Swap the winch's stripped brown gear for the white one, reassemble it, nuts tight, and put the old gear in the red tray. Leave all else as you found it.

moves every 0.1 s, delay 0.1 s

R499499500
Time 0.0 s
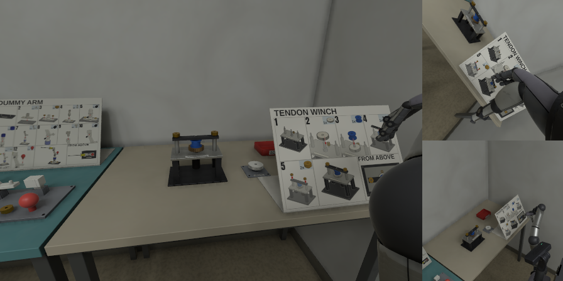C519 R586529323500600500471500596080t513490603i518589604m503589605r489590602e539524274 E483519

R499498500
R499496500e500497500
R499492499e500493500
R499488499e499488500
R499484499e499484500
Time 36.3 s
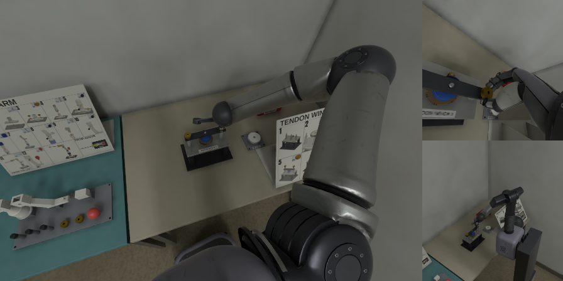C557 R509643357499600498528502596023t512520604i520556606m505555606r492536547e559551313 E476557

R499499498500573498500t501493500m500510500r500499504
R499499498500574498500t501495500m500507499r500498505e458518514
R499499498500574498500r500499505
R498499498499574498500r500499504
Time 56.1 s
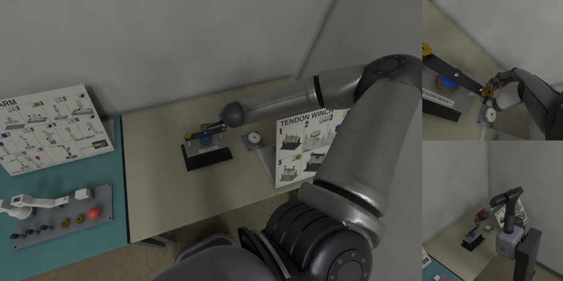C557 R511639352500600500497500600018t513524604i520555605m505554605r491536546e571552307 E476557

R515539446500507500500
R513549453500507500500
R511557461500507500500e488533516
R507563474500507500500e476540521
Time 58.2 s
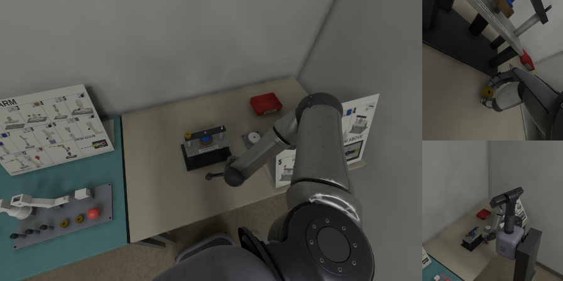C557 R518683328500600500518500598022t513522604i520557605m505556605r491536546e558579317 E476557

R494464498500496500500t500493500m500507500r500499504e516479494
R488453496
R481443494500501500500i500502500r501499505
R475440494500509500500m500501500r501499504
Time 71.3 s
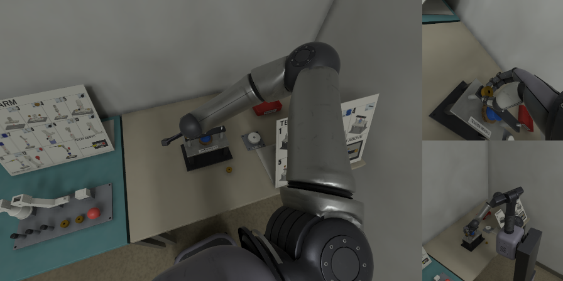C557 R477644347500600500470500595017t512525604i520555605m505554604r492536548e542553319 E476557

R499500500500497501500
hold
hold
hold
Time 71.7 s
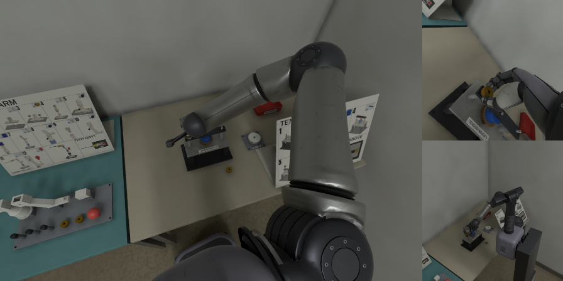C557 R477644347500600500464500593017t512525604i520555605m505554604r492536548e544553319 E476557

R499499500498504500500t501510497i499495499m500497499
R499498500496510499500t500501500i500499500m500499500e495501501
R498498501496529499500t500498500i500501500m500501500
R499499500497549498500t500498500i500503500m500503500
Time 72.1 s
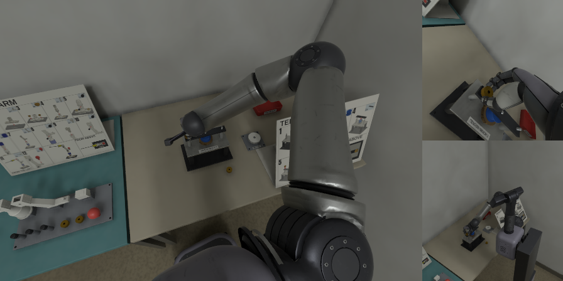C557 R477644347500600498470502595019t512523604i520556605m505554605r492536548e544553319 E476557

R499499500499564498500t501497500i500504500m500504500
R498499498500571497500t501493500i500508500m500508500r500499502
R498499498501573496500t502493500m500507501r500499504
R499499498501574496500m500506501r500499505
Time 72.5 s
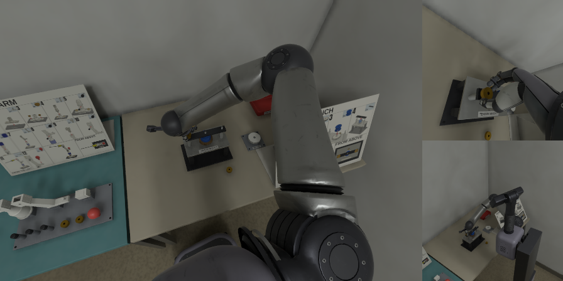C557 R477644347499600496536504593030t512517604i520561605m505560605r492535548e532555320 E476557

R500499497501574496500t500498500r500499505
R499499497500573496500m501502500r500499504
R499499497500573497500
R499500498500573497500
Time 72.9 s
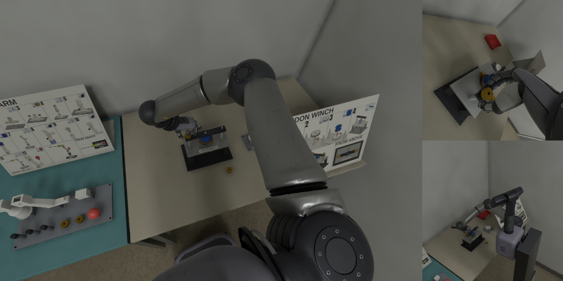C557 R477644347500600496593501536038t512514604i520564605m505564605r492534554e518561320 E476557

R499500498500573497500
R500500498500573497500
R500499499500573497500
R500499499500573497500
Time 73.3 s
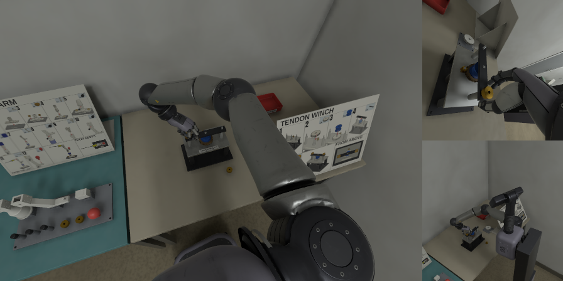C557 R477644347500600496590498457038t512514604i520564605m506565605r492533555e511571319 E476557

R500499499500573497500
R501499499500573497500
R501499499500573497500
R501499500500574497500
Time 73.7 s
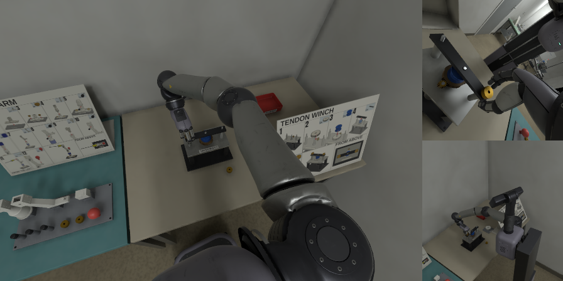C557 R477644347500600496531497405038t512514604i520564605m506565605r492533555e513578319 E476557

R500498499500574497500
R500498499500574497500
R499498498500574497500
R499498498500571498500
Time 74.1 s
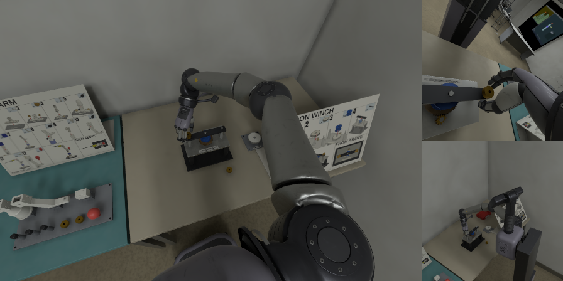C557 R477644347501600496451498413038t512514604i520564605m506565605r492533555e531576322 E476557

R499498497502558500500
R499498497504542501500
R499499497504524502500
hold
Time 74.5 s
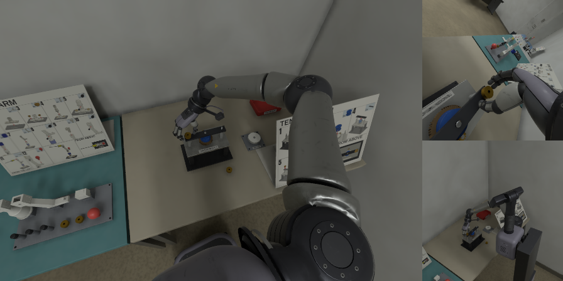C557 R477644347501600498409500458038t512514604i520564605m506565605r492533555e549570320 E476557

hold
hold
hold
R499499499500498500500t500504500i500497500m500496500
R499499498500497500500t500512500i500489500m500488500
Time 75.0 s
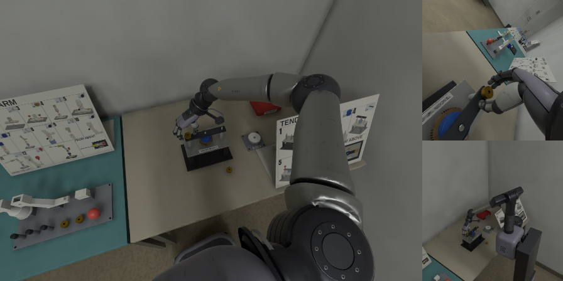C557 R477644347500600499407499463038t512514604i520564605m506565605r492533555e552569319 E476557

R499499499500495499500t500512500m500488500
R500499499500495499500t500502500i500499501m500499500
R500499499500493500500t501507498i499499499m499498498r500501499
R500499499501489500500t501515495i499495498m499494497r500500498
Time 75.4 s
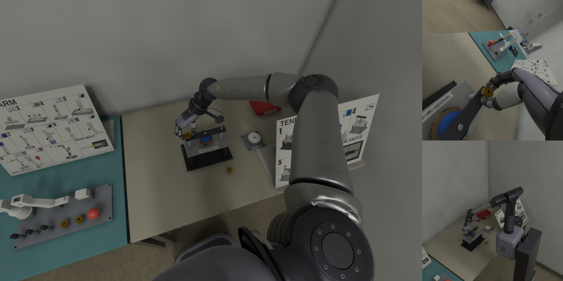C557 R477644347500600499409500460021t512522605i520556605m506556606r492533555e551570320 E476557

R500499499501471500500t502522493i499489497m499489496r500500497
R499499499501451500500
R499499499500435500500t501518494r500500498
R498499498499428500500t500511497i498493499m501493498r500500498
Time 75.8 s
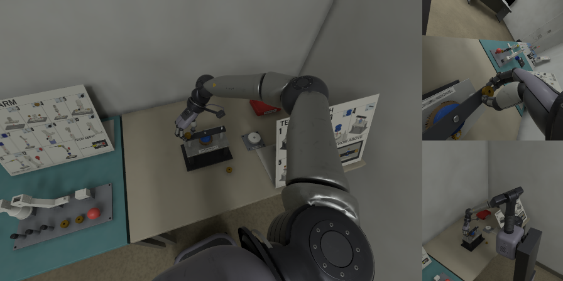C557 R477644347500600500422500437017t513526604i520556605m504555605r492534552e546572321 E476557

R499499498499426500500t500513496i498493498r500500498
R499499498500425499500t501516494i498491497m501492497r500500498
R499499498500425499500t501518494m500491497r500500498
R500499498500425499500r500501498
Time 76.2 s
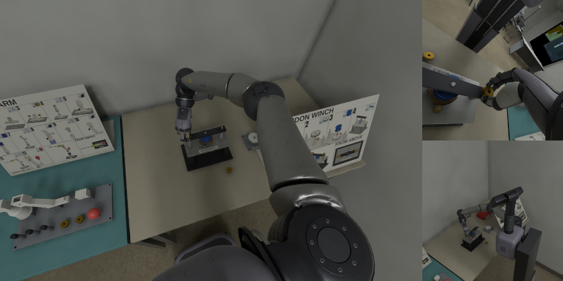C557 R477644347499600500491500400018t513525604i520555605m505555605r492534550e525576322 E476557

R500499498500425499500
R500499499501425499500r500501499
R500499499501424499500
R500499499501424499500
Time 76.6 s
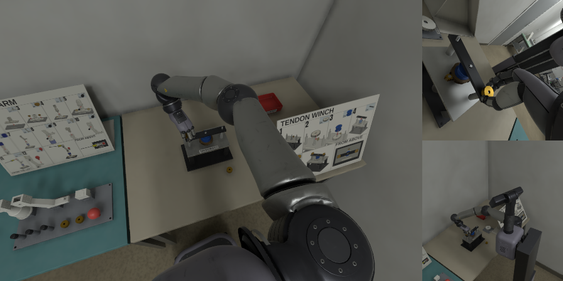C557 R477644347499600500560500420017t514525604i520555605m505554605r492535548e513575319 E476557

R501499499500425499500t500519493r500501499
R501499500500425499500
R501499500500425500500
R500499500500425500500
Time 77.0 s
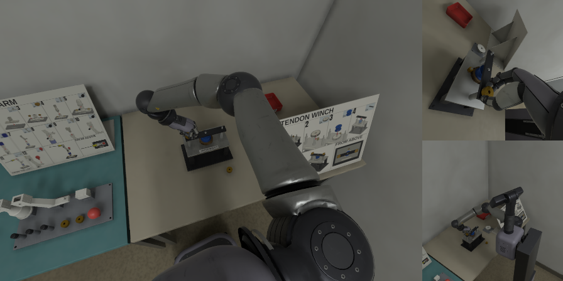C557 R477644347500600500600500501017t513525604i520555605m505554605r492536547e514567320 E476557

R500499500500425500500
R500499500500426500500
R500499500500426500500e544479500
R500499500500425500500
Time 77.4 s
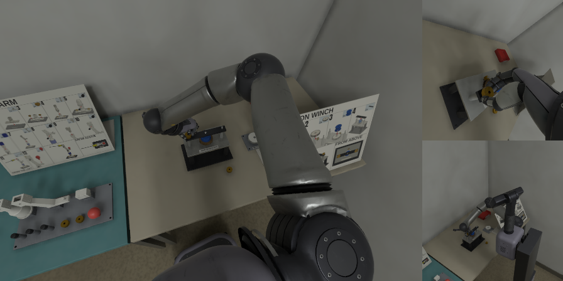C557 R477644347500600500566500575017t512524604i520555605m505554605r492536547e523558320 E476557

R500500500500425500500
R500499500500429500500
R500499499500448500500
hold
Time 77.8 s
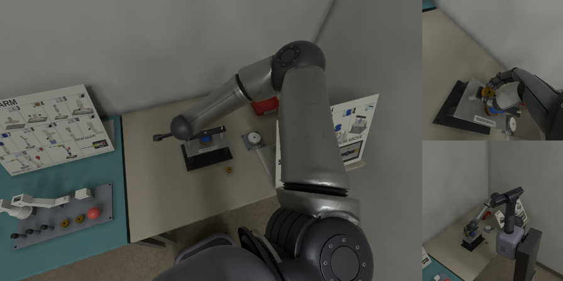C557 R477644347500600500489500599017t512524604i520555604m505554605r492536547e538552320 E476557

hold
R499499500500497501500t499513496i499495499m501495498
hold
hold
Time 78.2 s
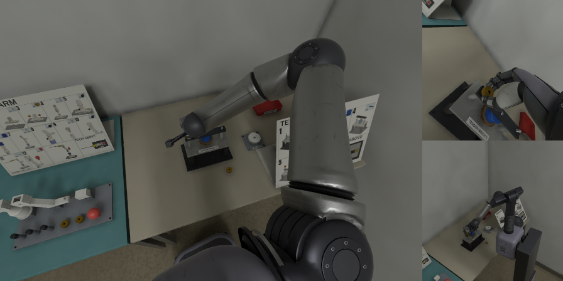C557 R477644347500600500465500594017t513525604i520555605m505554605r492536547e543551318 E476557

hold
R499499500498504500500t500507498i499497499m500497499
R499498500496510499500t501500500i500501500m499500500
R499498501496529499500t500499500i500502500m500501500
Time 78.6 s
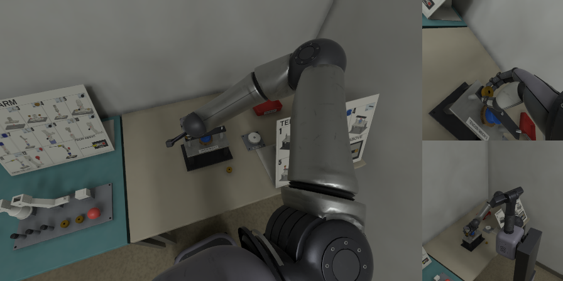C557 R477644347499600499465500594018t512524604i520556605m505555605r492536547e543551318 E476557

R499499500498549498500t500498500i500503500m500503500e466504504
R498499499500564497500t500497500i500504500m500504500
R498499498500571497500t501493500i500507500m500508500r500499502
R498499498500573497500t502492500m500507500r500499504
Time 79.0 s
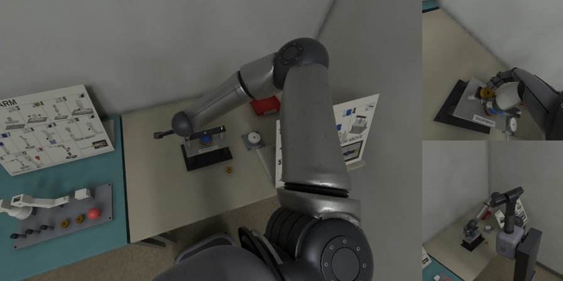C557 R477644347500600496507504600025t511520604i520559605m505557605r492536547e534552319 E476557

R499500498500574497500t501494500r500498506
R500500497500574497500t500498500r500499505
R500499497500573496500r500499504
R499499497500573496500r500500503
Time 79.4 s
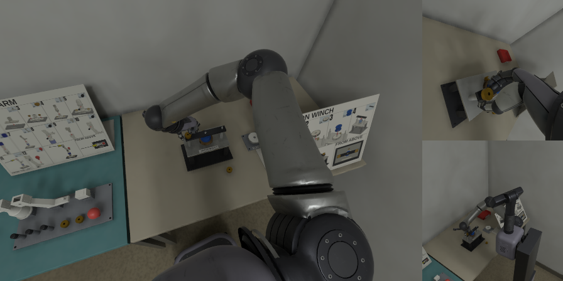C557 R477644347499600496578503563038t513513604i520564605m505564605r492534552e520558320 E476557

R499499498500573497500
R499500498500573497500
R499499498500573497500
R500499498500573497500
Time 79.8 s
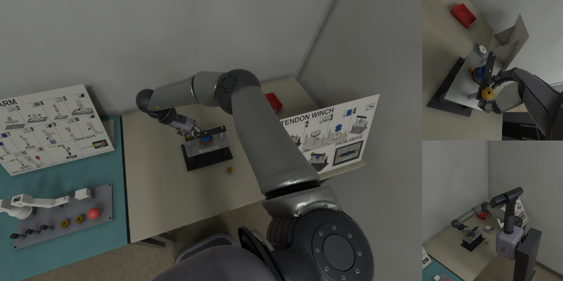C557 R477644347500600497599500486038t513514604i520564605m505564605r492534555e512567319 E476557

R500499499500573497500
R501499499500573497500
R501500500500573497500
R500499500500573497500
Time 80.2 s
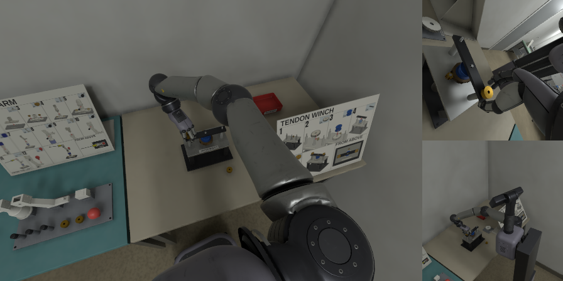C557 R477644347500600496557497418038t513514604i520564605m505564605r492534555e511576319 E476557

R500499499500573497500
R500498499500574497500
R500498499500574497500
R500498498500574498500
